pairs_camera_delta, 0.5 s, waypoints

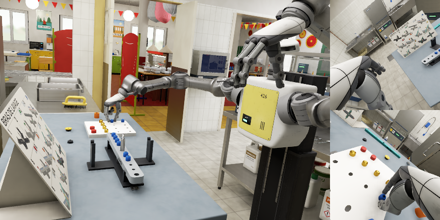R -294 52 1464, -8 97 22, -89 3 -46, 7, tips 16 34 134, 17 68 136, 7 46 80, -11 44 71. L 210 -64 600, -9 97 23, 92 -1 38, 104, tips 9 10 133, 25 -112 135, 7 -113 135, -11 -113 131. Base. Camera 440, 9 -97 -23

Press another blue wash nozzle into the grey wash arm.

R: position x=+1 y=-10 z=-3 grip=-7 thumb thumb_x=+2 thumb_y=+18 thumb_z=-6 index index_x=+3 index_y=-18 index_z=-5 middle middle_x=+0 middle_y=+0 middle_z=-3 ring ring_x=+0 ring_y=+0 ring_z=-3 | L: position x=+0 y=+0 z=+0 | base forward=+0 left=+0 turn_left=+0.0
